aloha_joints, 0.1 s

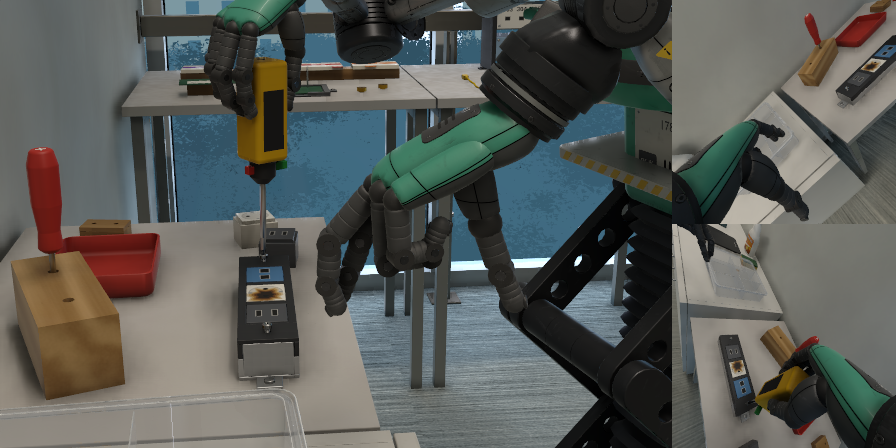R joints 55 52 -38 131 58 -88 33, 439 -127 222, 1 -1 -100, 89 46 1, 35, tips 18 21 124, 20 72 126, 3 71 125, -13 69 121, -28 67 109. L joints 15 34 13 125 51 -97 -8, 443 291 161, 0 0 -100, -91 41 0, 96, tips 15 12 123, 24 -105 125, 6 -106 126, -10 -40 66, -21 -39 60. Torso joints 259. Base. Camera 690 822 394, -31 -90 -30, -94 33 -1
[0.254, 0.590, 0.220, 2.189, 0.886, -1.693, -0.132, 1.00, 0.015, 0.012, 0.123, 0.024, -0.105, 0.125, 0.006, -0.106, 0.126, -0.010, -0.040, 0.066, -0.021, -0.039, 0.060, 0.958, 0.905, -0.668, 2.286, 1.021, -1.532, 0.573, 0.37, 0.018, 0.021, 0.124, 0.020, 0.072, 0.126, 0.003, 0.071, 0.125, -0.013, 0.069, 0.121, -0.028, 0.067, 0.109, 0.259, 0.000, 0.000, 0.000]

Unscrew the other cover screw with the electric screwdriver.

[0.252, 0.589, 0.222, 2.190, 0.887, -1.692, -0.133, 1.00, 0.015, 0.011, 0.124, 0.023, -0.105, 0.125, 0.006, -0.106, 0.126, -0.010, -0.040, 0.066, -0.021, -0.039, 0.060, 0.983, 0.877, -0.686, 2.299, 0.963, -1.605, 0.696, 0.21, 0.019, 0.060, 0.108, 0.020, 0.048, 0.118, 0.004, 0.058, 0.121, -0.012, 0.066, 0.120, -0.028, 0.067, 0.109, 0.259, 0.000, 0.000, 0.000]
